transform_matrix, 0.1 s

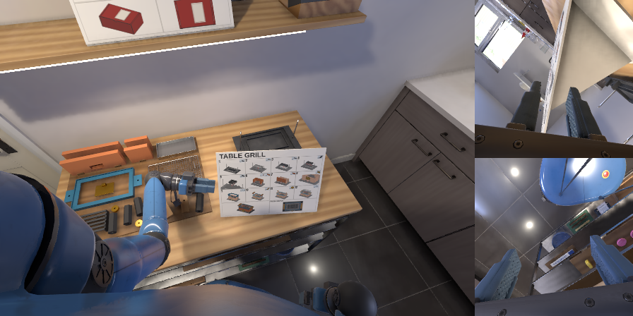R 174 -213 1000, 0 0 -100, 0 100 0, 94. L 473 213 999, 20 -97 -15, 83 25 -50, 36. Base. Camera 102 18 1749, 57 14 -81, 24 -97 0
right matrix: -1.000 -0.001 -0.001 0.174 -0.001 1.000 0.003 -0.213 0.001 0.003 -1.000 1.000; gripper: 0.094
left matrix: -0.523 0.829 0.198 0.473 0.024 0.247 -0.969 0.213 -0.852 -0.502 -0.149 0.999; gripper: 0.036
base: 0.000 0.000 0.000

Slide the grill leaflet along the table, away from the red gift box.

right matrix: -1.000 -0.001 -0.001 0.174 -0.001 1.000 0.003 -0.214 0.001 0.003 -1.000 1.000
left matrix: -0.524 0.828 0.199 0.475 0.024 0.248 -0.968 0.198 -0.852 -0.502 -0.150 0.997
